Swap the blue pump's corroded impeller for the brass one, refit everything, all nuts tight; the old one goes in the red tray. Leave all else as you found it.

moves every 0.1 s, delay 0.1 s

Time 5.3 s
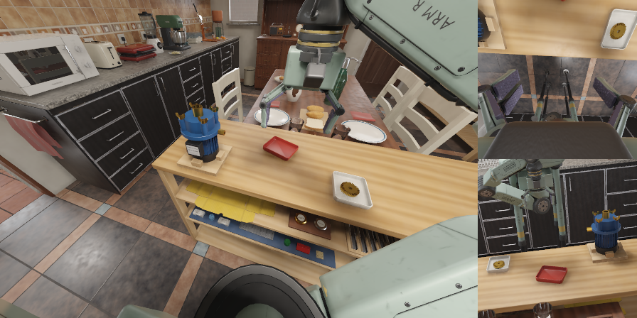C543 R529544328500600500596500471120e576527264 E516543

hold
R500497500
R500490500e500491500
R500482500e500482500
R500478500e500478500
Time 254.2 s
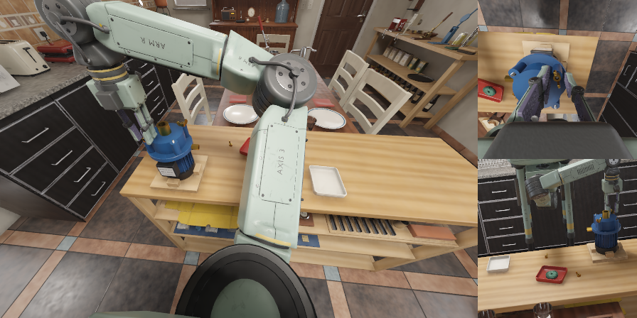C547 R431565339499600500400499507026e517529324 E505547

R500488500
R501476501
R505467505499499499500
R513469511499498499500
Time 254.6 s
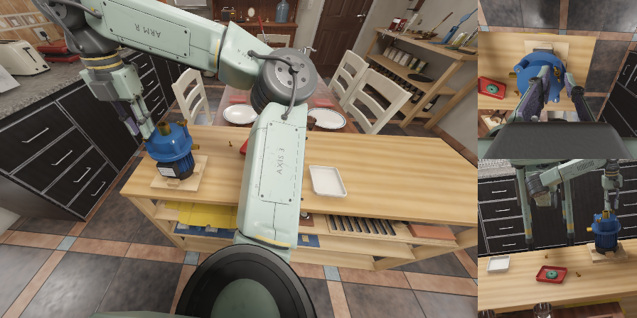C547 R432556340500600500400500506026e515526322 E505547

R527483523500495500500e513504500
R540499534500493500500
R546509540500491500500
R546511540500491500500
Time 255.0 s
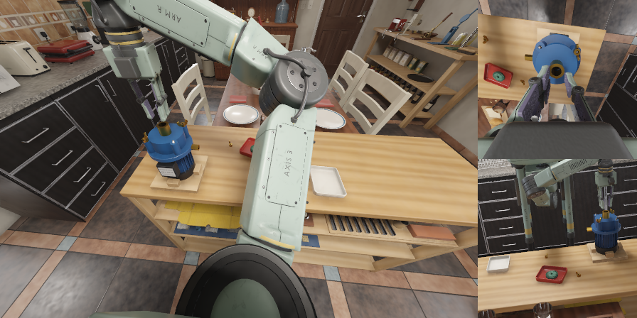C547 R447553352500600499400500497026e523530322 E505547

R546513539500491500500
R545519537501491500500
R540531534501491499500e525519498
R532542528500492499500e523515496
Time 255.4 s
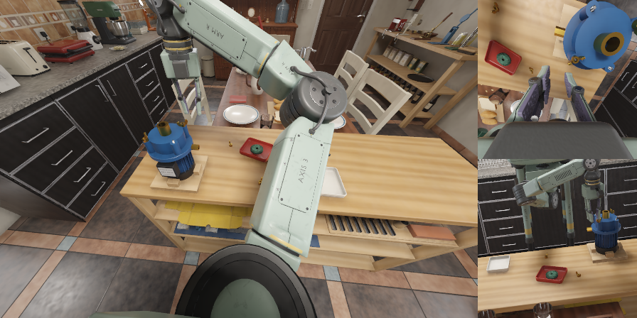C547 R465562367499600500401499484026e534537322 E505547

R529550525500491499500e523519497
R527551523501491500500
R526552522501491500500e520524498
R526552522501492500500e518517495
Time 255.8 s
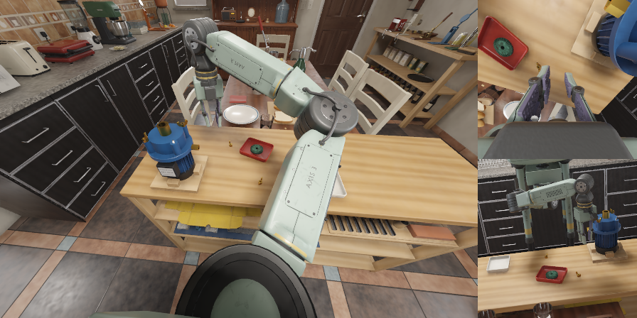C547 R476580376500600500404500473026e541544322 E505547

R525549521500492500500e514515496
R522543518500493500500e511519499
R518534515501495500500
R513525511501496500500
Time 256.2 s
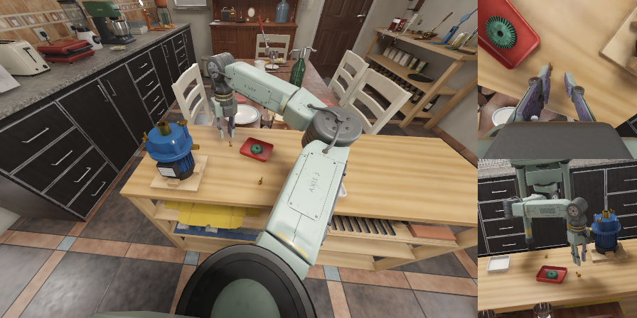C547 R487602385500600499408500462026e548554321 E505547

R506513506
hold
hold
hold
